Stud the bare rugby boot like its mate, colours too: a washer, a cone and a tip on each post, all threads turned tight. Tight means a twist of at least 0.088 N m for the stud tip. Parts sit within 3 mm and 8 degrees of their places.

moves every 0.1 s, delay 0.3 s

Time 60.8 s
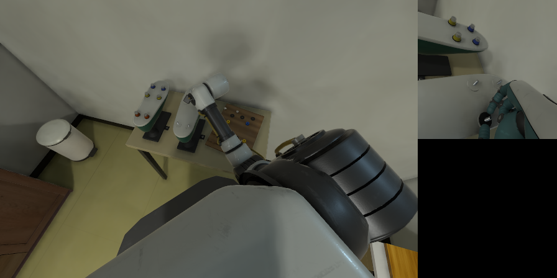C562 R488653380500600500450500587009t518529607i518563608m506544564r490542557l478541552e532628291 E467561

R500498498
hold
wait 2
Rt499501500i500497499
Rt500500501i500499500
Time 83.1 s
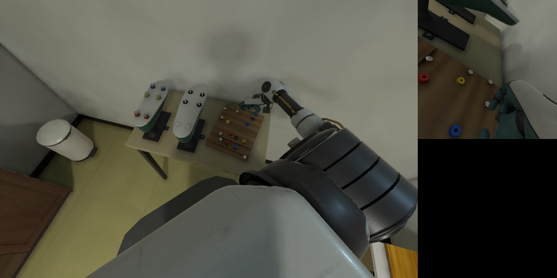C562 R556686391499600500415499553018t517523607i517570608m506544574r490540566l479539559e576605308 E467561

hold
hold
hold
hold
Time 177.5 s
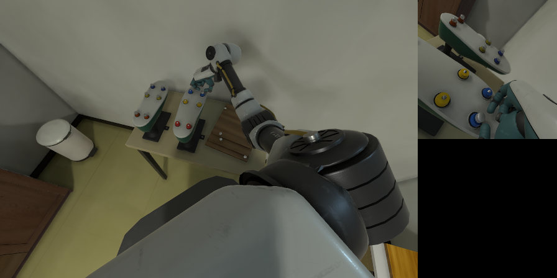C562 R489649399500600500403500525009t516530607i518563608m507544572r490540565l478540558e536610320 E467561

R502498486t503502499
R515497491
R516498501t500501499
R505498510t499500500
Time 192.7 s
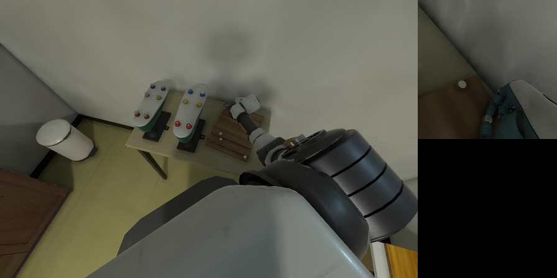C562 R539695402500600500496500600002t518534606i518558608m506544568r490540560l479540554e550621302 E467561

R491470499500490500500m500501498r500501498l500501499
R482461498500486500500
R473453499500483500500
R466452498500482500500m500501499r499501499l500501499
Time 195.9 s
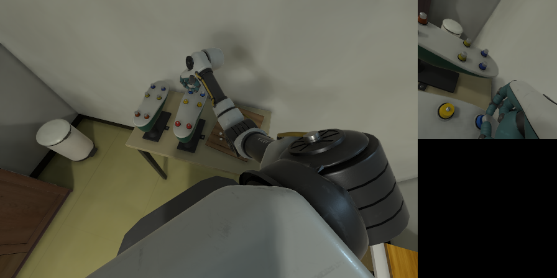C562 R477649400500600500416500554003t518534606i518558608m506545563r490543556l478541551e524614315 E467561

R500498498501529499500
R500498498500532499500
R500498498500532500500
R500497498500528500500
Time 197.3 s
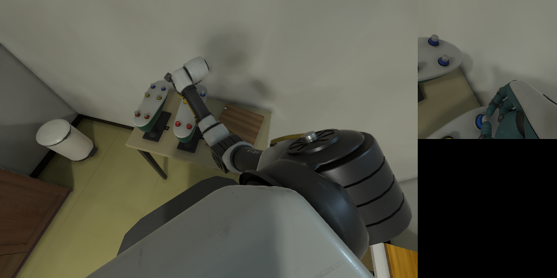C562 R477649399500600500473500596003t517534606i518559608m506545563r490543556l478541551e514619304 E467561

R500498501500476500500t500498500
R501498508500484500500t500501499i499502499m500499504r500498504l500500502
R501498513t500501499m500498507l500499503
R499498504m500499507r500499503
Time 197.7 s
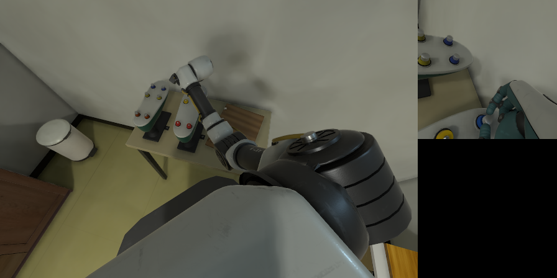C562 R477650400501600500446500584009t517529607i518563608m506545563r490543556l478541551e519618308 E467561

R494499492r500500502
R487499489m500500502r500500502l500500502
R482498491t502501499
R492497487r500500502
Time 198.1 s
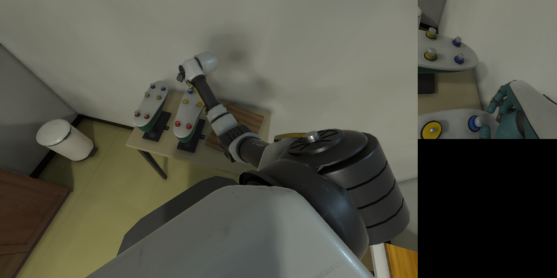C562 R477650403500600500441500581009t516530607i518564608m506544570r490541559l478541554e519616310 E467561

R506498483t502503498l501500501
R514499490r500500502l501500501
R512498504t500500501m500500502r500500502l500500502
R512497508r500500502
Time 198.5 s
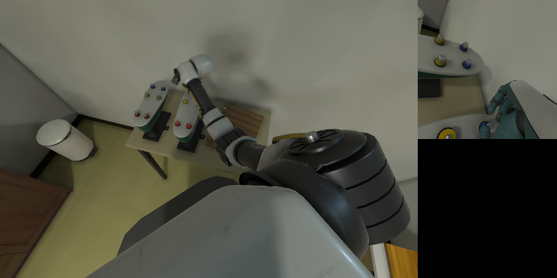C562 R475649398500600500441500581009t517530606i518564608m506544571r490541562l478541556e519619307 E467561

R515498505i500498500
R504499510i500498500r500499501l501499501
R491500517i501497500
R485499508i500499500m500500501r500499501
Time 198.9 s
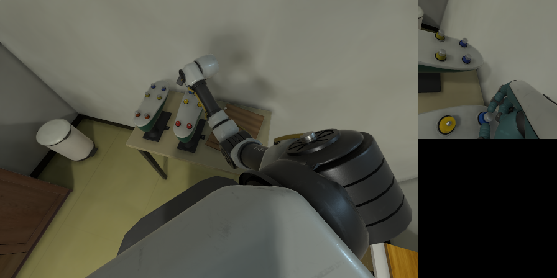C562 R480649399500600500441500581009t518531607i517566608m506543573r490541564l478540557e523619308 E467561

R488499492l500499501
R487498487r500500501
R483498490
R492498487t503502499
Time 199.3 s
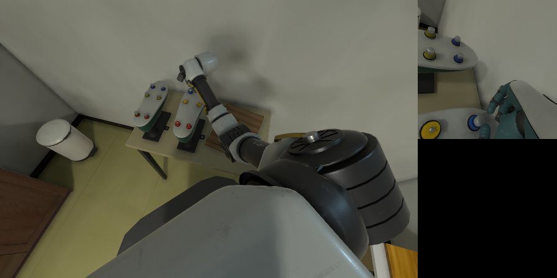C562 R477650402501600500441501581009t514530607i518563608m506543574r490540565l479539559e519616310 E467561

R506498483t502503498
R514499490t501501499
R512498504t500500499
R512497508t499500500
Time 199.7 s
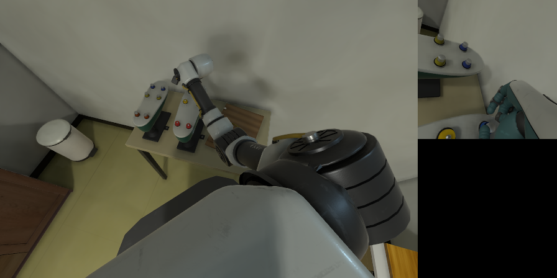C562 R474650398500600500441500581008t518530607i518563608m506543574r490540566l478539559e519619307 E467561

R515498506i500499499
R505499510i500498499
R492500516
R486498507
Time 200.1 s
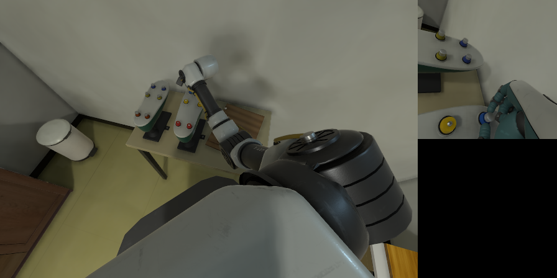C562 R479649399500600500441500581008t518531606i517565609m506543574r490540566l478539559e523619308 E467561

R488498493
R486498488t501500500
R483499490t504500500
R492498487
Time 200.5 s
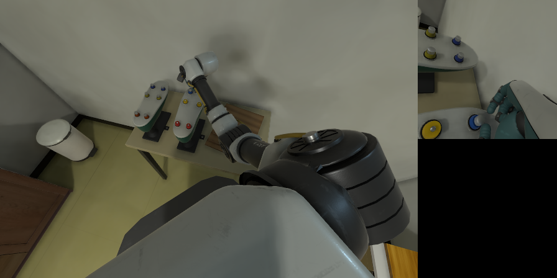C562 R478650403500600500441501581008t515530606i518563608m506543574r490540566l478539559e520616310 E467561

R506498483t503502499
R513499490t501501500
R512498504t499501500
R513497508t499500500
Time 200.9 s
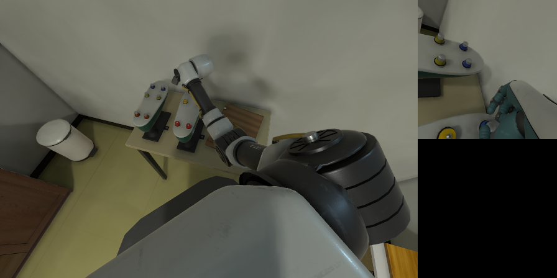C562 R474650398500600500441500581009t518530607i518563608m506543574r490540566l478539559e519619307 E467561

R516498506
R505499510
R492499516
R486498508
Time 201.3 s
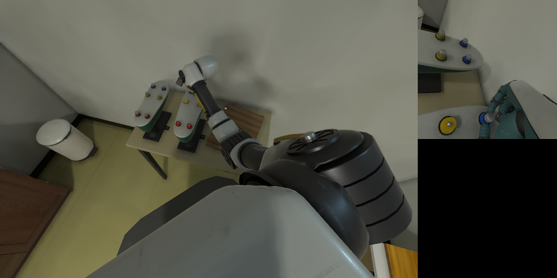C562 R480650399500600500441500581009t518530607i517565609m506543574r490540566l478539559e523619308 E467561

R488499493
R486499488
R483499490
R492498486t504501499
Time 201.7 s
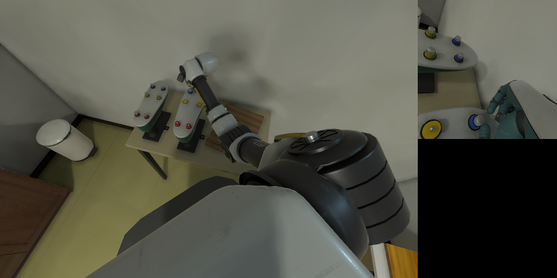C562 R477650402501600500441501581008t515530606i518563608m506543574r490540566l478539559e519616310 E467561

R506498483
R513499491t501501499
R512498504t499500500
R513497508
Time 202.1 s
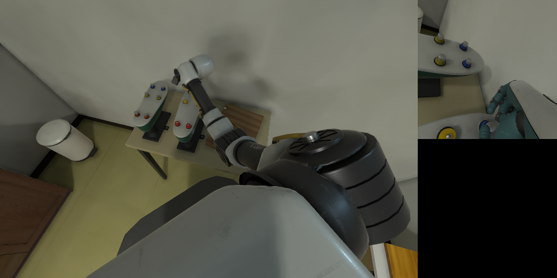C562 R475650397500600500441500581008t519530606i518563608m506543574r490540566l478539559e519619306 E467561

R515498504i500499499
R504499501
R490499501
R486499501i500498499
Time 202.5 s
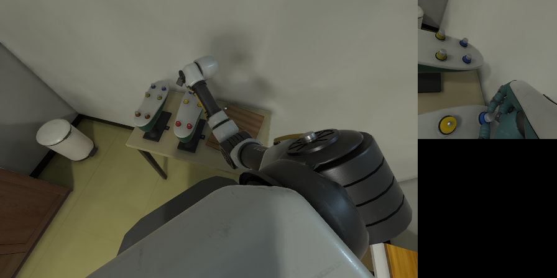C562 R480650399500600500441500581009t518530606i517565608m506543574r490540566l478539559e523619308 E467561

hold
Ri500499500
hold
hold
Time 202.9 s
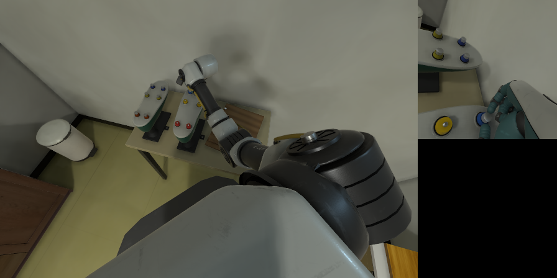C562 R477650400500600499441501581008t518530606i518563607m506543574r490540566l478539559e520618309 E467561

hold
R500498508
R501498514
R499498506
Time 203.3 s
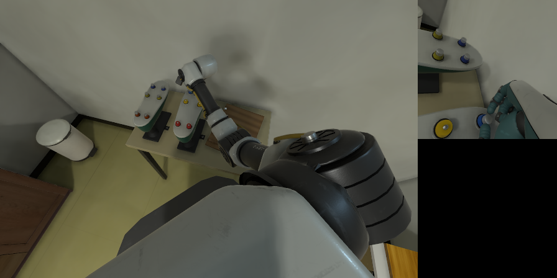C562 R477650400500600500441500581008t518530606i518563608m506543574r490540566l478539559e520618309 E467561

R494499493
R486499490t501502498
R482498491
R492497486t503502499
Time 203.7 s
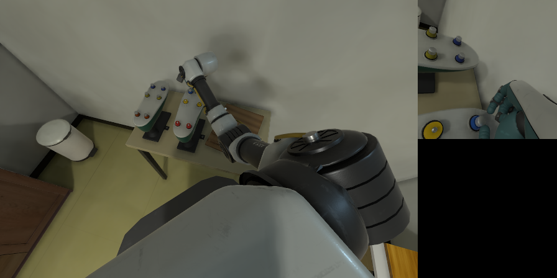C562 R477650403500600500441500581009t516529607i518563608m506543574r490540566l478539559e519616311 E467561

R506497482t502503498
R513499491500500500500
R512498505t499500500
R513498508
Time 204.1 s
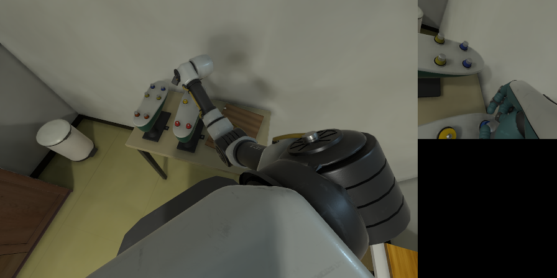C562 R476650397500600500441500581008t518531606i518563608m506543574r490540566l478539559e519619306 E467561

R516499505i500499500
R505499509
R492499515
R486498507
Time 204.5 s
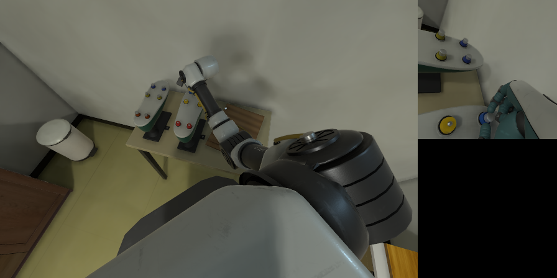C562 R480650399500600500441500581008t517531606i517565608m506543574r490540566l478539559e524619308 E467561

R488499493
R486499489
R484499492t504499501
R492499495t506500501
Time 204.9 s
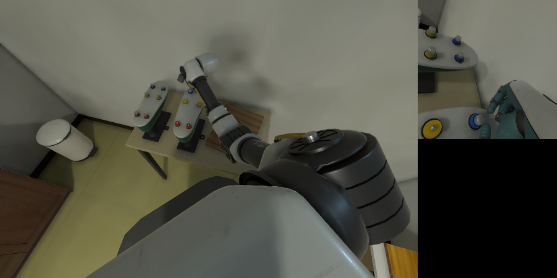C562 R478650402500600500441500581008t515531606i518563608m506543574r490540566l478539559e520617310 E467561

R503499496500498500500
R507499498500488500500t504502499
R505498500500477500500t501502499
R502497500500470500500t499501499
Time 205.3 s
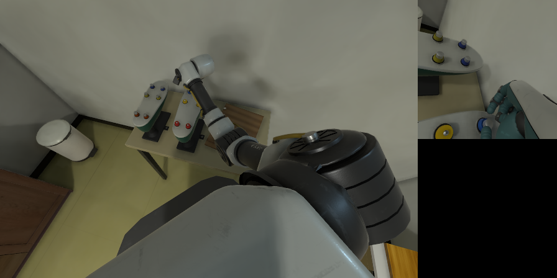C562 R475650400500600500440500580009t518529607i518563608m506543574r490540566l478539559e518617309 E467561

R501497499500468500500
R500498499500467500500t498500500
R499498499500470500500t499500500
R498497499500480501500
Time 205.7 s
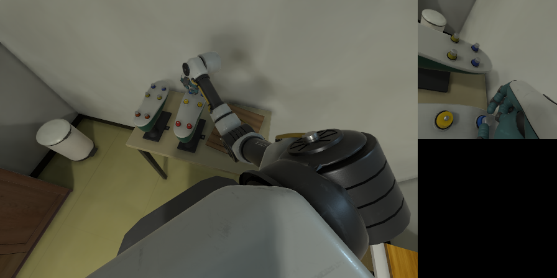C562 R477650400500600500416500554008t519531606i518563608m506543574r490540566l478539559e524614315 E467561

hold
R500498498
hold
hold
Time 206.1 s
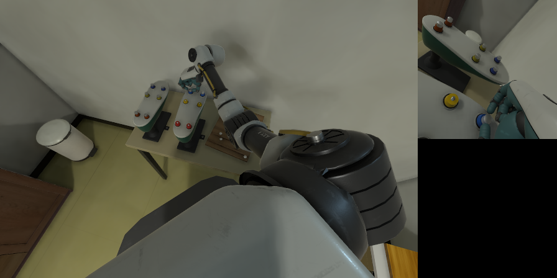C562 R477650400500600500404500528008t518530607i518563608m506543574r490540566l478539559e524609320 E467561

hold
Rt500505500i501495500
R500498499501502499500
R500498498500516499500t500503500i501495500
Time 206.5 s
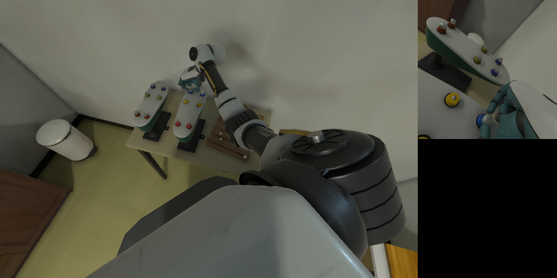C562 R477650400499600500404500528008t518531606i518563608m506543574r490540566l478539559e524609321 E467561

R500498498500532500500t500498499i500499499
R500499498500541500500t501507495i501492495m500500499r500500499l501501499
R500499498501543500500t502516490i503485490m500500497r500500497l501501498
R500498498501543500500t503522487i504481487l501501497
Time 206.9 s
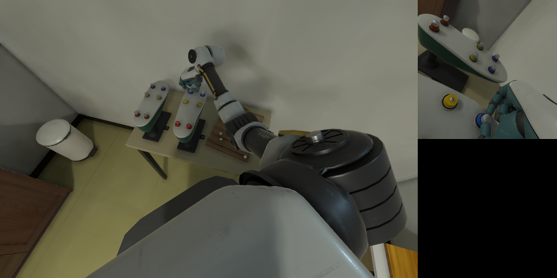C562 R477650400500600500415500553004t517532606i519559608m506543574r490540566l478539559e524613316 E467561

R500498498500544500500t504521488m500500497r500500497
R500498498500544500500t505522488i505480487m500500497r500500497l500500498
R500498498500543499500m500500497r500500497l500500498
R500499498500544499500t506522487i505480486m500500497r500500497l500500498
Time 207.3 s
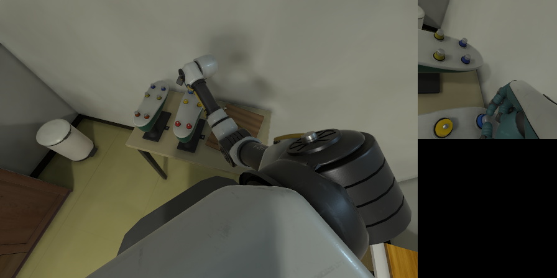C562 R477650400499600500453500588002t515534606i519558608m507544571r490540563l479540556e518618307 E467561

R500499497500544499500
R500499497500544499500t507522486m500500497r500501497l500501498
R500499497500541499500
R500499497500527500500m500500497l500501498
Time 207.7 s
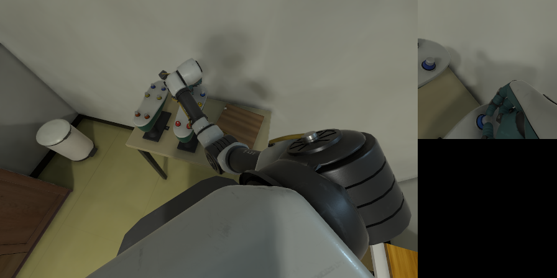C562 R478650400500600500510500599001t513534606i518558608m507544567r490540560l479540554e507617303 E467561

Rm500501498r500501498
hold
hold
Rt505512494i502489494
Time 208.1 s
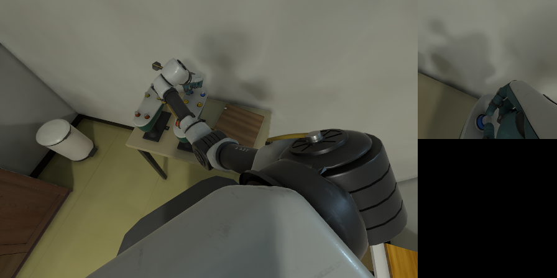C562 R478650399499600501547500588002t512535606i518558608m507544563r490542556l478541551e501613305 E467561

Rt500499500i500499500m500499500r500500501
R500498498t500498500i500502500
Rt500495500i499504500
Rt502493500i499508499m500500503r500499502l500499501
Rt503496500m500500506r500497503l501497503
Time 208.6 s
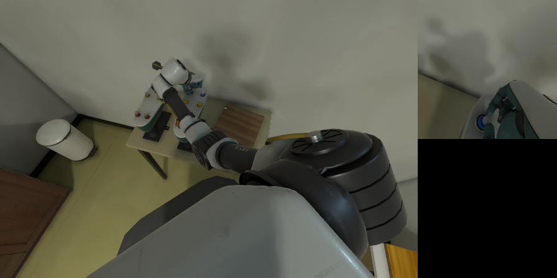C562 R478650399500600500547500588004t512533606i518560608m507544563r490542557l478541551e501613305 E467561

Rt504499500i500503499m500500506r500499506l501499505
Rt503500500m500500506l500499504
R502493499t502500500i500499500m500500505r500500503l500500503
R507482500500498500500r500500502
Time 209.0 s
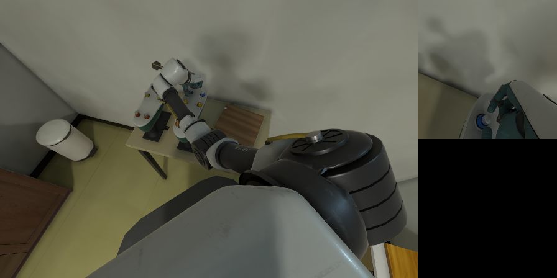C562 R478650399500600500547500588012t515528606i517566607m507543569r491540562l479539555e501613305 E467561

R519476502500494500500t501500500r500500502l501500502
R536479505500490499500m500500501
R549492508500488499500r499500502l500500502
R553505509500487500500
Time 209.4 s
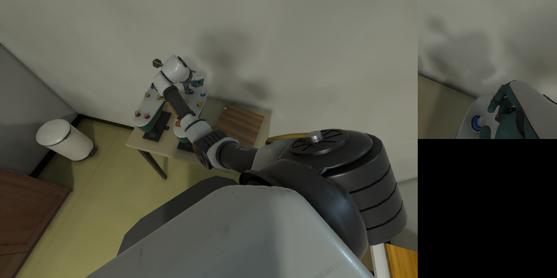C562 R481645400499600500544500590011t517528606i517565607m507543573r491540564l479539558e503614306 E467561

R550518509500487500500r500500501
R543531507500487500500
R534541505500487500500
R528547504501487500500
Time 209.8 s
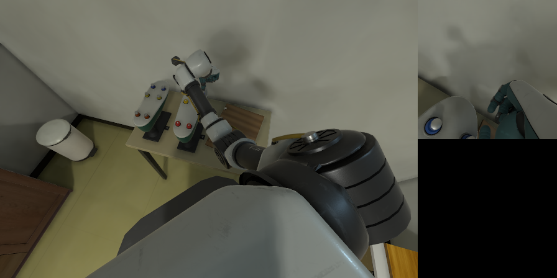C562 R500646404500600500528500596011t517528606i517565607m507543574r490540566l478539560e521619307 E467561

R524550504501487500500
R523551503501487500500
R522550503500487500500
R522549503500487500500
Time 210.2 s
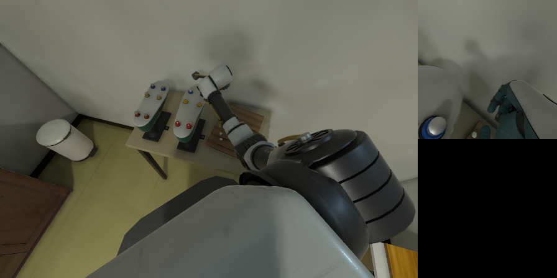C562 R513667406500600500507500600011t517528606i517565607m507543574r490540566l478539560e535621305 E467561

R518544502501489500500
R512536501501491500500
R506522500501493500500
R502508500
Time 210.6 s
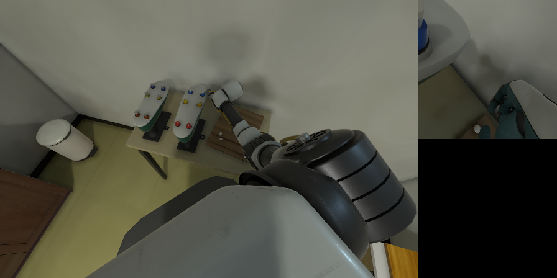C562 R522687408500600500491500600011t517528606i517565607m507543574r490540566l478539560e539620306 E467561

hold
hold
hold
R499503498
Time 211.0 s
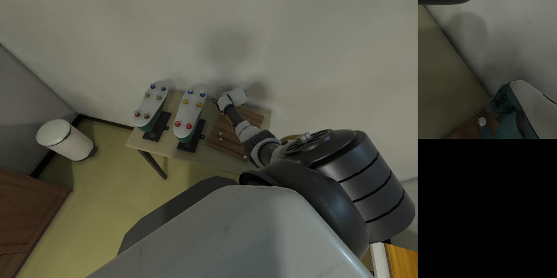C562 R523691408500600500486500599011t517528606i517565607m507543574r490540566l478539560e539619308 E467561

R499506498
R499507499
R499505500
R499504499
R500503498
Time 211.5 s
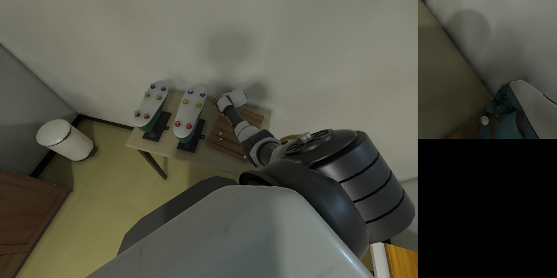C562 R523693408500600500486500599011t517528606i517565607m507543574r490540566l478539560e537619309 E467561

hold
R500499499
hold
hold
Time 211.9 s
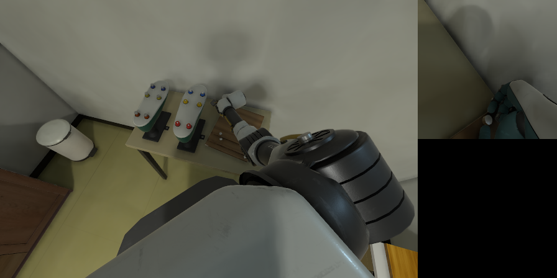C562 R522695408500600500486500599011t517528606i517565607m507543574r490540566l478539560e536618310 E467561

Rt500505500i500495500
hold
Ri500495500
Ri500495500
Rt500501500
Rt500498499i500499499
